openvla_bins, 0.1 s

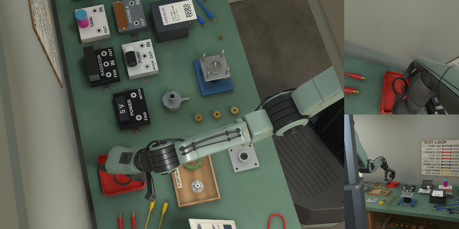R -145 181 1561, 0 35 94, -97 -24 9, 31, tips 21 22 131, 21 91 132, 8 53 78, -14 50 69. Base. Camera 1591, 1 -35 -94

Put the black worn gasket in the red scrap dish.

126 129 130 128 128 128 35 128 128 128 128 128 128 128 128 128 128 128 128 128 128 128
